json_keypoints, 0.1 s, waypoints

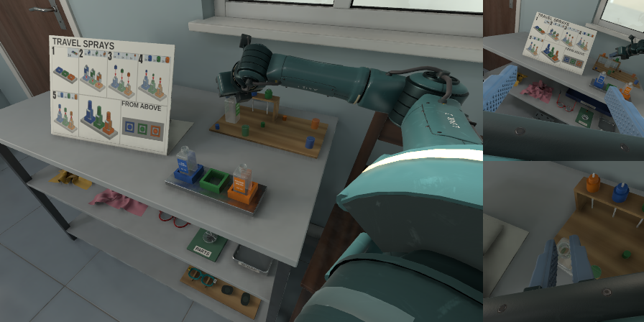R 587 -454 150, 73 -30 -61, -37 -93 0, 17. L 342 312 284, 71 -70 -7, -70 -71 3, 110. Base. Head -41 40. Camera 93 -56 431, 58 -50 -64, -66 -75 0
{"right": {"points": [498.7, -418.3, 223.2, 593.6, -436.9, 149.7, 580.0, -470.8, 149.9]}, "left": {"points": [257.5, 396.8, 291.8, 296.6, 266.2, 285.6, 388.0, 358.5, 281.5]}, "base": [0.0, 0.0, 0.000], "head": [-0.721, 0.699]}

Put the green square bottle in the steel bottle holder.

{"right": {"points": [438.3, -438.6, 231.9, 526.6, -403.6, 157.8, 532.0, -423.0, 157.8]}, "left": {"points": [257.5, 396.7, 291.9, 296.7, 266.1, 285.6, 388.1, 358.5, 281.4]}, "base": [0.1, -0.3, 0.001], "head": [-0.717, 0.699]}
